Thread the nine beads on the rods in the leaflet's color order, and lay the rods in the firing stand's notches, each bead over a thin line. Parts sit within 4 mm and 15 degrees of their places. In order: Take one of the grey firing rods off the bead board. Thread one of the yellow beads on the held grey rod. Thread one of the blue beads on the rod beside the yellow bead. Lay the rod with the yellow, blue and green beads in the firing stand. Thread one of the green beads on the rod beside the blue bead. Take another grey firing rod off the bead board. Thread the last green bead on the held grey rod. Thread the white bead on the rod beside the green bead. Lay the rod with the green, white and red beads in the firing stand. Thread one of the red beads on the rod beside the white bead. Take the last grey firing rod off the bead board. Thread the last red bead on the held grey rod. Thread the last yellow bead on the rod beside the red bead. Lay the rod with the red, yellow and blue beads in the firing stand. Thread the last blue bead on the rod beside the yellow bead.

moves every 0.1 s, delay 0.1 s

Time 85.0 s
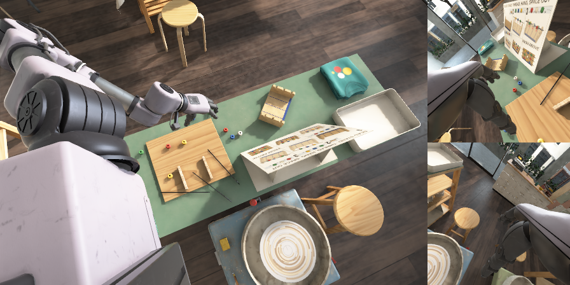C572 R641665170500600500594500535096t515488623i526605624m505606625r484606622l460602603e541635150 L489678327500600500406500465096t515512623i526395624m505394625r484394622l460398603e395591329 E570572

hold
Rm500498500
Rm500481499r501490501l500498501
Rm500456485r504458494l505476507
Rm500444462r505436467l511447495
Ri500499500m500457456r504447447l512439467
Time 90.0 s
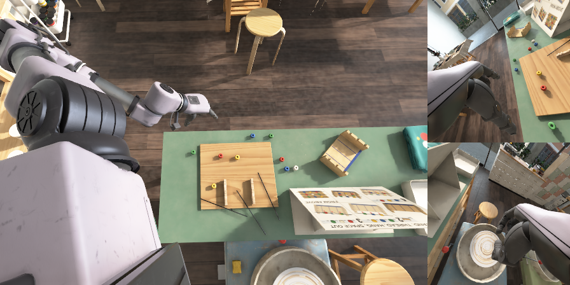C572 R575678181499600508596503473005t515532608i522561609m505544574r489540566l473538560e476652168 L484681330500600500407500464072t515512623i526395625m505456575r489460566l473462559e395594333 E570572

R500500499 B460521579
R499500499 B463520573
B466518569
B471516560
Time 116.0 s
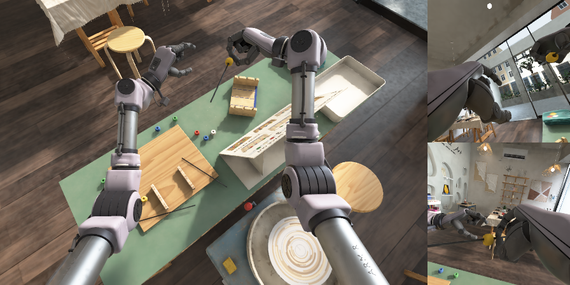C564 R514613377433574508456453576000t515540608i521552609m505544567r488542559l473539554e552613279 L476626389565549558487583445039t515491624i524417626m505457574r489460566l473463559e442627268 E500565

L468531495481495506500
L471533492481496507500
L472535489481496507500
L474535486481496507500
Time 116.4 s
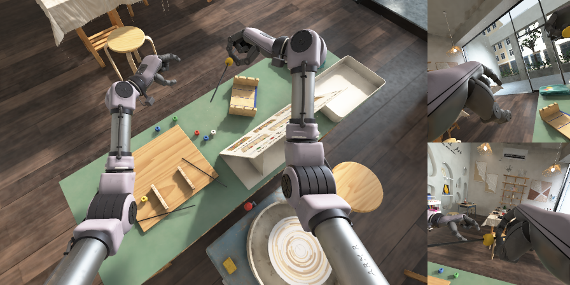C564 R514613377433574508456453576000t515540608i521552609m505544567r488542559l473539554e552613279 L464638386557566548484566427039t515491624i524417626m505457574r489460566l473463559e440629266 E500565

L475536483481496507500
L475536481481497507500
L475536479481497507500
L476535478481496506500
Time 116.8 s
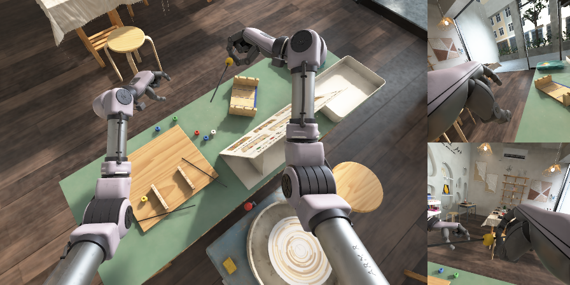C564 R514613377433574508456453576000t515540608i521552609m505544567r488542559l473539554e552613279 L452655378547584528484539409039t515491624i524417626m505457574r489460566l473463559e436631263 E500565

L476536476481495506500
L475536476482495506500
L476539476483495507500
L479541478485496506500
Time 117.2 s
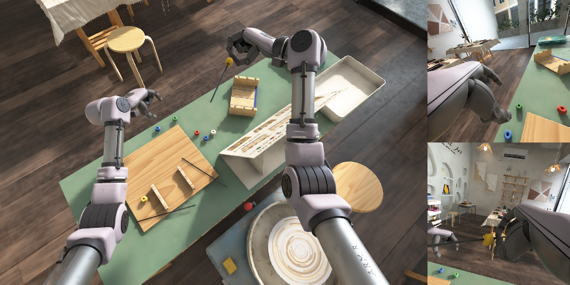C564 R514613377433574508456453576000t515540608i521552609m505544567r488542559l473539554e552613279 L441671367538592507488513401039t515491624i524417626m505457574r489460566l473463559e434633260 E500565

L487538486490497504500
L493531493
L499517498
hold
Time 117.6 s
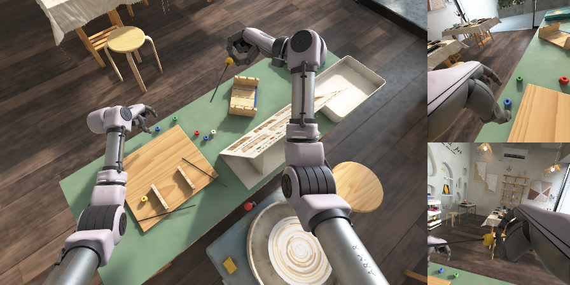C564 R514613377433574508456453576000t515540608i521552609m505544567r488542559l473539554e552613279 L436686361534594497491500400039t515491624i524417626m505457574r489460566l473463559e433634260 E500565

hold
hold
hold
L503512504499500500500i500501500
L505523506t500496500i500505500
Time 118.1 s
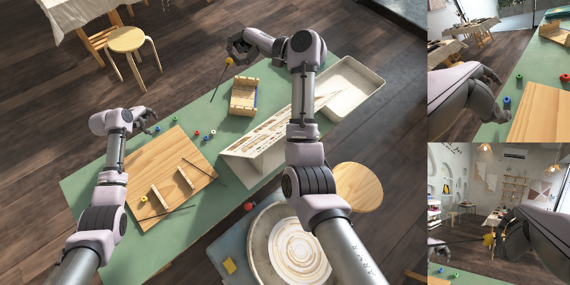C564 R514613377433574508456453576000t515540608i521552609m505544567r488542559l473539554e552613279 L436687361534594497491500400039t515491624i524417626m505457574r489460566l473463559e434633261 E500565

L505525505t500492500i499508500
L502521502t500490500i499511500
L500513500t500490500i499511500
Lt500491500i499511500
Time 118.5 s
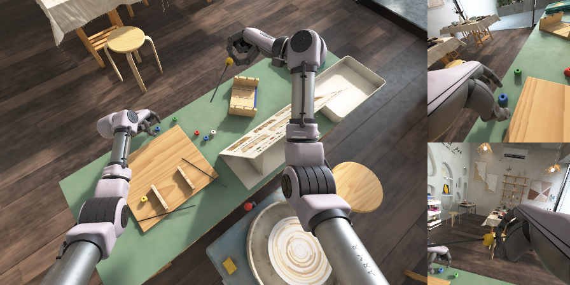C564 R514613377433574508456453576000t515540608i521552609m505544567r488542559l473539554e552613279 L437697363534594496491499400026t515483624i523426626m505457574r489460566l473463559e435629265 E500565

Lt500492500i499511500
Lt500491500i499511500
Lt500490500i499506500
Lt500492500i500504499
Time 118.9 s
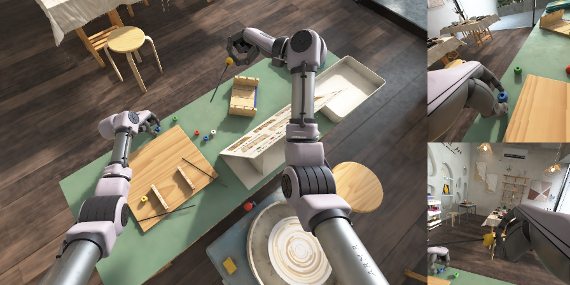C564 R514613377433574508456453576000t515540608i521552609m505544567r488542559l473539554e552613279 L437697363534594497491500400010t515473625i522439626m505457574r489460566l473463559e435629265 E500565

Lt501498499i500506498m500500499
Lt501495498i499511496m500500497r500500497l500500498
Lt501492497i499514495
Lt501490497i499511496m500500497r500500497l500500497
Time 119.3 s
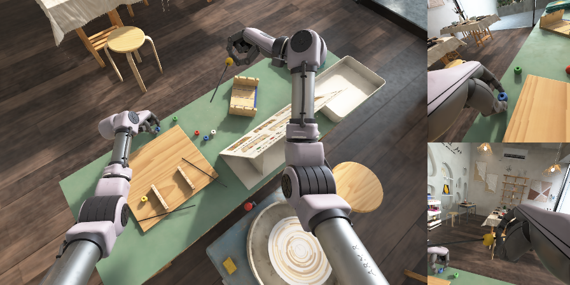C564 R514613377433574508456453576000t515540608i521552609m505544567r488542559l473539554e552613279 L437697363534594497491500400009t515472625i521441625m505457573r489460564l473463558e435629265 E500565

Lt502487497i499511497m500500497r500500497
Lm500500497l500500498
R499500500 L500498501m500500497r500500497l500500498
R493500500 L501487501i499512496m500500497r500499497l500500498
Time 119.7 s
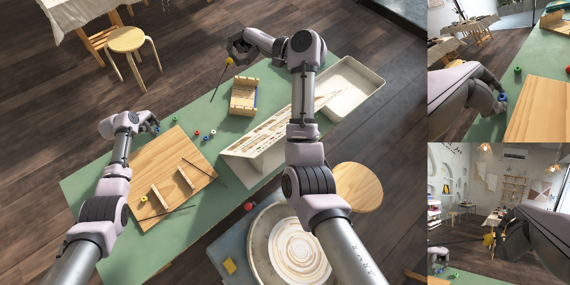C564 R514613377433574508456453576000t515540608i521552609m505544567r488542559l473539554e552613279 L437697363534594497491500400008t514472624i521441626m505457569r489460561l473463556e435629265 E500565

R486500500 L504475502502502498500
R479500500 L512472500507505496500m500500497r500499497l500499498
R475500500 L519475499511509494500
R478500499 L524481497513510493500
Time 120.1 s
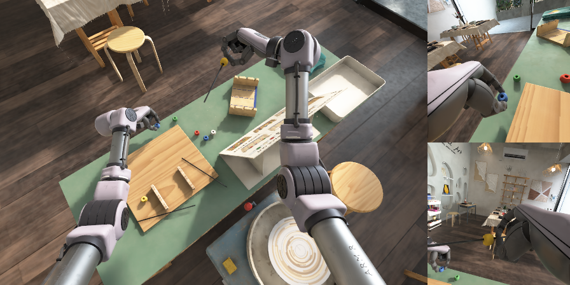C564 R507612377433574508456453576000t515540608i521552609m505544567r488542559l473539554e547612279 L441687364537593501487507401008t514472624i521441626m505457566r488459557l473462553e435634260 E500565

R483500500 L524483497514510492500m500499498r500499499l500499498
R491500500 L525484496515509492500
R497500500 L523484496516508493500
L524483495516508492500
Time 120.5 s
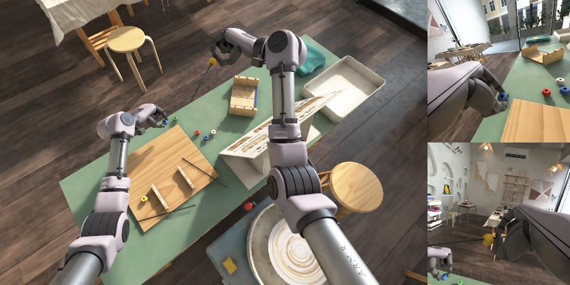C564 R501613377433574508456453576000t515540608i521552609m505544567r488542559l473539554e544612279 L452680363547587514475529407008t514472624i521441626m505456563r488458556l473461551e435638254 E500565

L522483494516507492500m500499499r500499500l500499500
L521481493516506493500
L520479492517505493500
L519477491517504492500
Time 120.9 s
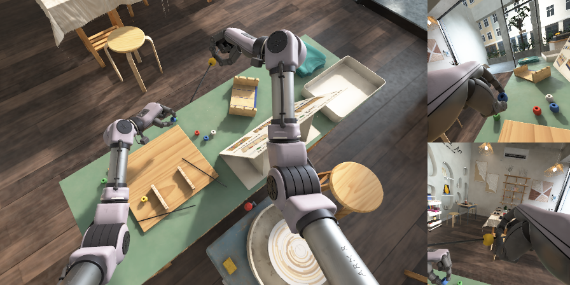C564 R501613377433574508456453576000t515540608i521552609m505544567r488542559l473539554e544612279 L461671360557577529470552420008t514472624i521441626m505455563r488457556l472460551e434642247 E500565

L518476490517504492500
L518474488517503492500
L517472487517502492500
L515470486517501492500
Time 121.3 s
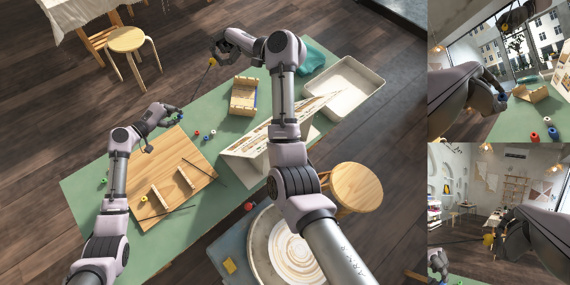C564 R501613377433574508456453576000t515540608i521552609m505544567r488542559l473539554e544612279 L468662357565564541473570434009t514472624i521441626m505455562r488457556l472460551e434644242 E500565

L514469484517500491500
L512468483517499491500
L511466481517498491500
L509464479516497491500
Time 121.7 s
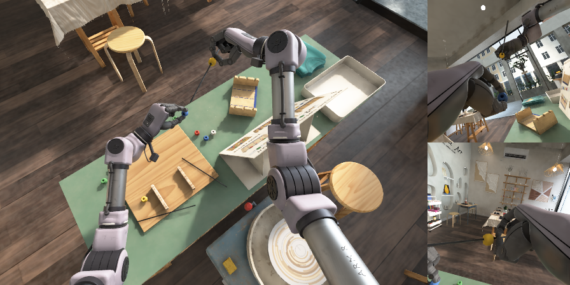C564 R501613377433574508456453576000t515540608i521552609m505544567r488542559l473539554e544612279 L474648351571544555482587454009t514472624i521441626m505455562r488457556l472460551e434648234 E500565

L507463477515496490500
L505461475515495489500
L504460473515495489500
L501460471514494489500
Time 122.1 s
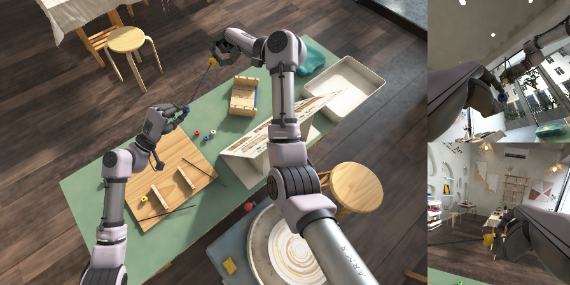C564 R501613377433574508456453576000t515540608i521552609m505544567r488542559l473539554e544612279 L478629341571517568499597476009t514472624i521441626m505455562r488457556l472460551e433651223 E500565

L499461471512493489500
L498469476509494491500
L499478482506496493500
L499488491
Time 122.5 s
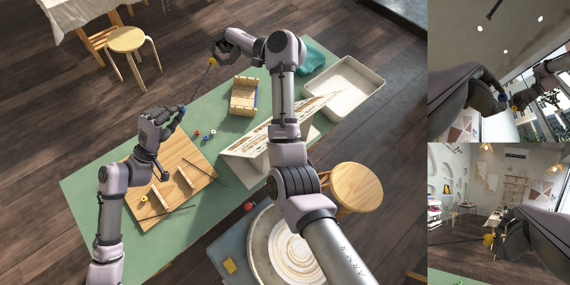C564 R501613377433574508456453576000t515540608i521552609m505544567r488542559l473539554e544612279 L477614330565497576513599492009t514472624i521441626m505455562r488457556l472460551e433652214 E500565

hold
hold
hold
L495502507501501499500
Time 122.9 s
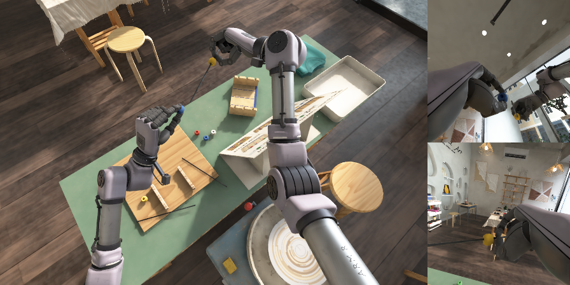C564 R501613377433574508456453576000t515540608i521552609m505544567r488542559l473539554e544612279 L477612328565495576516599493009t514472624i521441626m505455562r488457556l472460551e433652214 E500565

L490504513502502499500
L491503511
hold
hold
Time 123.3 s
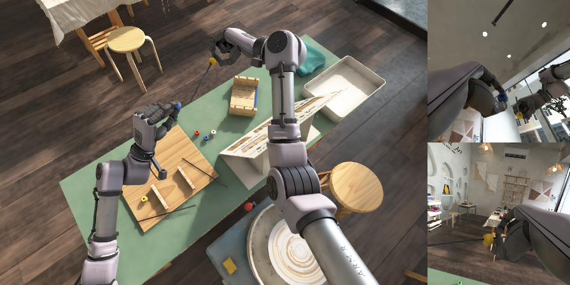C564 R501612377433574508456453576000t515540608i521552609m505544567r488542559l473539554e544612279 L474613332566493575516599495009t514472624i521441626m505455562r488457556l472460551e429651218 E500565

L500500500
hold
hold
Lt504488497i499512495
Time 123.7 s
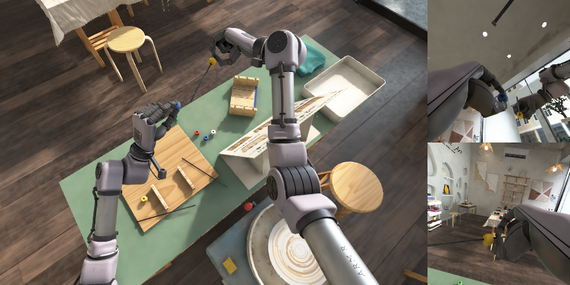C564 R501613377433574508456453576000t515540608i521552609m505544567r488542559l473539554e544612279 L474613332566493575516599495009t514472624i521441626m505455562r488457556l472460551e429651218 E500565

hold
hold
L508498496
L517497492500501500500
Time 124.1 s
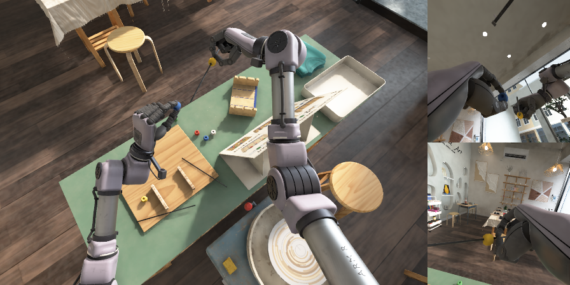C564 R501613377433574508456453576000t515540608i521552609m505544567r488542559l473539554e544612279 L474613332566493575516599495009t516472625i521442626m505455562r488457556l472460551e430651218 E500565

L520497493t501488497
L517498499
L511498505
L507498509
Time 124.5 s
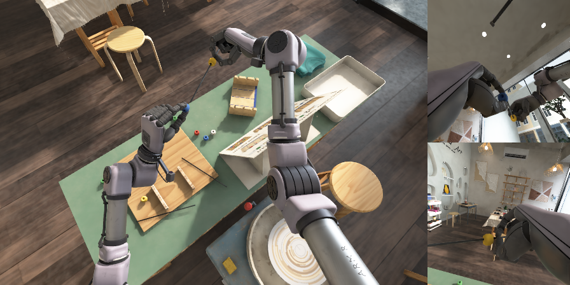C564 R501613377433574508456453576000t515540608i521552609m505544567r488542559l473539554e544612279 L481612330566493575516598495009t515472624i521442626m505455562r488457556l472460551e438652216 E500565

L504500511
L504500511
L504500511
L504500510499500500500
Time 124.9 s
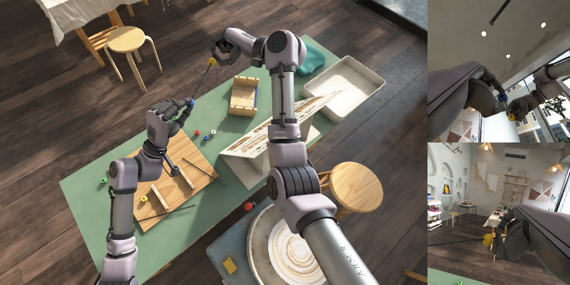C564 R501613377433574508456453576000t515540608i521552609m505544567r488542559l473539554e544612279 L483611334567493574516599495009t515472624i521442626m505455562r488457556l472460551e441652220 E500565

L503500506
L501500502
hold
hold
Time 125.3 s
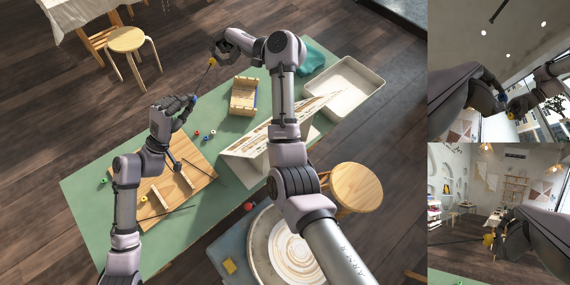C564 R501613377433574508456453576000t515540608i521552609m505544567r488542559l473539554e544612279 L485611337567493574516598494009t515472624i521442626m505455562r488457556l472460551e443651223 E500565

L504501510502500500500
L508501521505500499500
L511500528506500497500
L512500530506500497500
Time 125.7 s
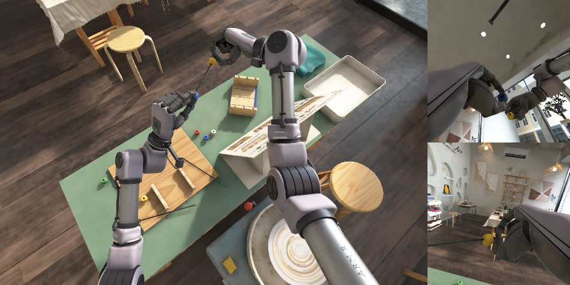C564 R501613377433574508456453576000t515540608i521552609m505544567r488542559l473539554e544612279 L487612342566489574517598498009t515472624i521442626m505455562r488457556l472460551e445649231 E500565

L512501530507500497500
L512501530507500498500
L510500527505500498500
L508500520504500498500
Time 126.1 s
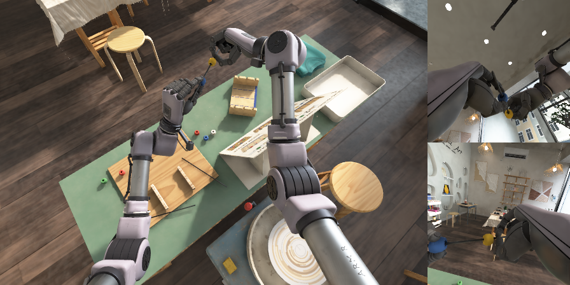C564 R501613377433574508456453576000t515540608i521552609m505544567r488542559l473539554e544612279 L491612353566480573521597507009t515472624i521442626m505455562r488457556l472460551e448644244 E500565

L504501511
hold
hold
hold
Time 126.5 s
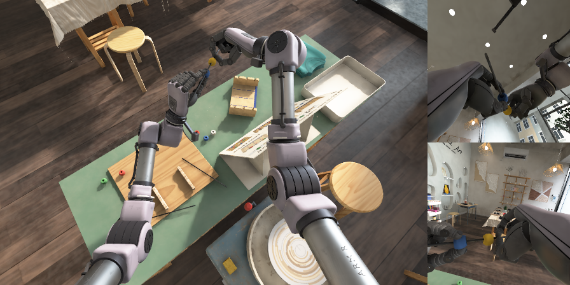C564 R501613377433574508456453576000t515540608i521552609m505544567r488542559l473539554e544612279 L493611359565476572523597511009t515472624i521442626m505455562r488457556l472460551e449640251 E500565

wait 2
Rt501501499i500498498
Rt500500499i500499500
Rt500499500i500501500
Li499511496
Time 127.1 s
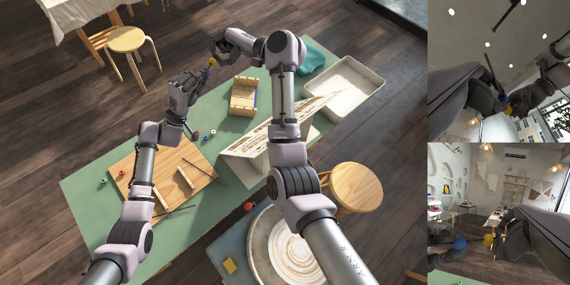C564 R501613377433574508456453576000t515539608i521552609m505544567r488542559l473539554e544612279 L493612359565477572523597510009t515472624i521442626m505455562r488457556l472460551e449640251 E500565

Rt500499500i500502500
Rt500498500i500502500
Rt500494500i500506500
Rt501494500i501507500m500500504r500499503l500499503
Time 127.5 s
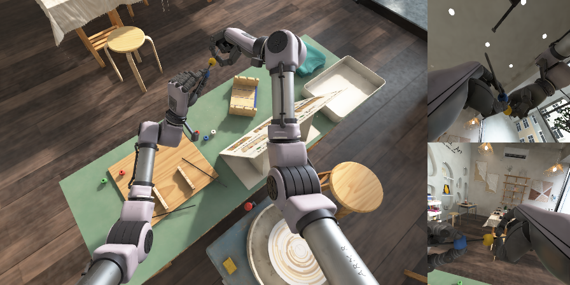C564 R501613377433574508456453576000t515538608i521554609m505544567r488542559l473539554e544612279 L493612359565477572523597510009t515472624i521442626m505455562r488457556l472460551e449640251 E500565

Rm500499505r500499505l500499504
Rm500500506r500499505l500499504
Rr500499504
Rl500500502
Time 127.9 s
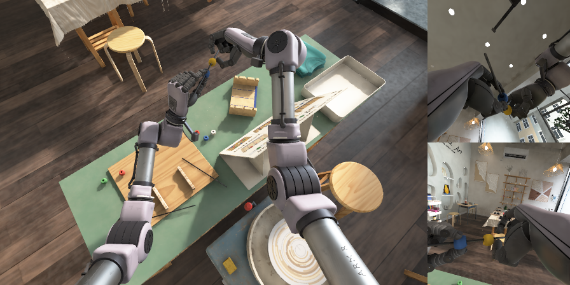C564 R501613377433574508456453576005t515532608i522560609m505544573r489540564l473538558e544612279 L493612359565477572523597510009t515472624i521442626m505455562r488457556l472460551e449640251 E500565

R502497499m500500501
R506493498r500500501l500500501
R507490493
R503491486
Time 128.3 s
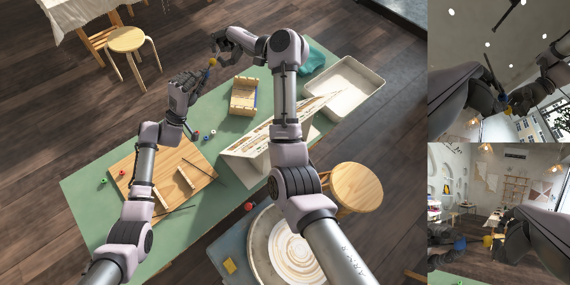C564 R503610376433574508456453576005t515532608i522560609m505544574r489540566l473538560e545613278 L493611359565477572523597510009t515472624i521442626m505455562r488457556l472460551e449640251 E500565

R497495480
R492499476
R490503480
R489507488
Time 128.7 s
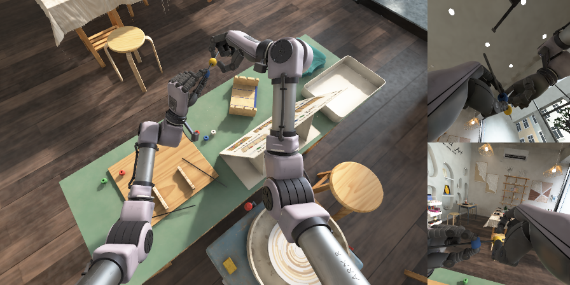C564 R501609368434574508456453576005t515532608i522560609m505544574r489540566l473538560e542618274 L493612359565477572523597510009t515472624i521442626m505455562r488457556l472460551e449640251 E500565

R490508496
R491508501
R494507502
hold
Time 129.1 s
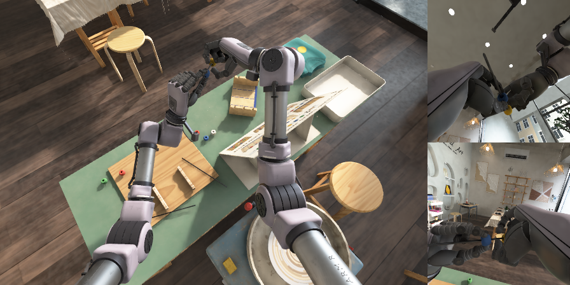C564 R497613367433574508456453576005t515532608i522560609m505544574r489540566l473538560e538620271 L493612359565477572523597510009t515472624i521442626m505455562r488457556l472460551e449640251 E500565

hold
hold
Rt500501500i500499500
Rt500504500i500496500 Lt501488497i499510497
R500501500t500505500i500495500
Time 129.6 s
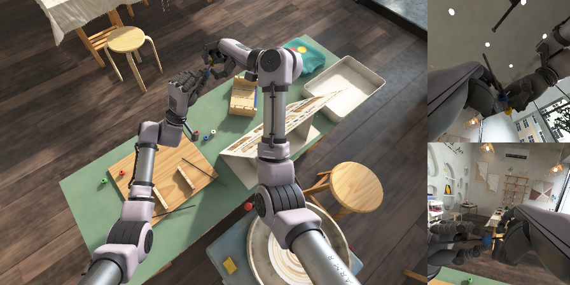C564 R497613367433574508456453576004t516533608i522560609m505544574r489540566l473538560e538621271 L493612359565477572523597510009t515472624i521442626m505455562r488457556l472460551e449640251 E500565

Ri500495500
Rt500503500i500495500
Rt500503500i500495500
Ri500495500
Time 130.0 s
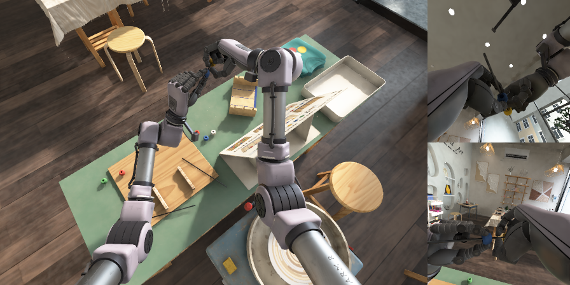C564 R497613367433574508456453576000t516538608i521553610m505544574r489540566l473538560e538621271 L493612359565477572523597510009t514471624i521441626m505455562r488457556l472460551e449640251 E500565

Rt500503500i500499500
Rt500501499i500498498
Rt501503498i500497497m500500498r500500498l500500498
Rm500500497r500500497
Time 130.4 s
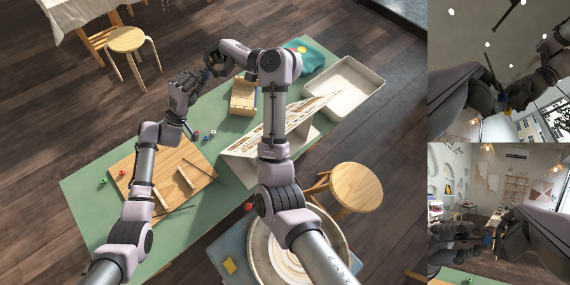C564 R497613367433574508456453576000t515539608i521552609m505544574r489540566l473538560e538621271 L493612359565477572523597510009t514471624i521441626m505455562r488457556l472460551e449640251 E500565

Rt501504498i500495498m500500497l500500497
Rt501505498m500500497r500500497
Rt501503498i500496498m500500497r500500497l500500498
Rm500500497l500500498
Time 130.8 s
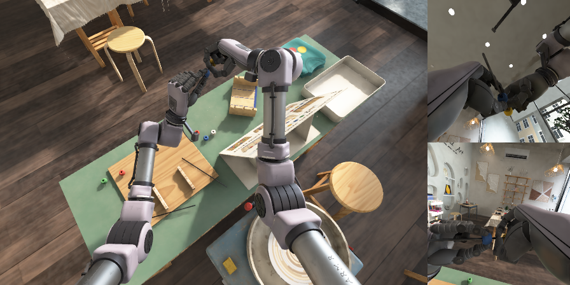C564 R497613367433574508456453576000t515539608i521551609m505544570r489540562l473538557e538621271 L493612359565477572523597510009t514471624i521441626m505455562r488457556l472460551e449640251 E500565

Rm500500497r500500497l500500498
Rm500500497l500500498
Rr500501498l500501498
hold
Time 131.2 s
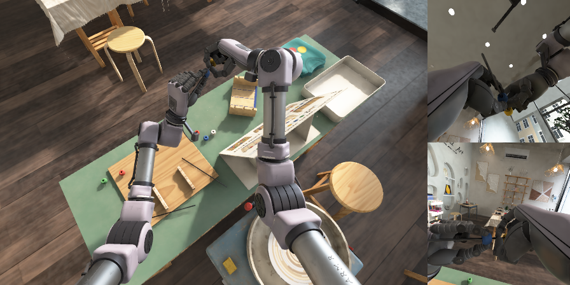C564 R497613367433574508456453576000t515538608i521551609m505544566r488541559l473539553e538621271 L493612359565477572523597510009t514471624i521441626m505455562r488457556l472460551e449640251 E500565

Rr500501500
Rm500500501l500500501 Lt503488497i499511496
Rr500500501
Rm500500502
hold
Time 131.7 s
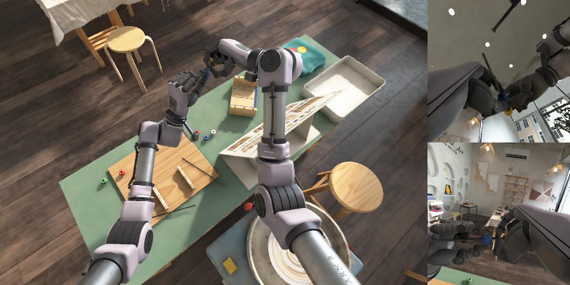C564 R497613367433574508456453576000t515538608i521551609m505544566r488541559l473539554e538621271 L493612359565477572523597510009t515472624i521441626m505455562r488457556l472460551e449640251 E500565

Lt502489497i499509496
R500500500501500499500 Lt501496499i500504499
Lt500501500i500499500
R500500500501500499500 L499500501
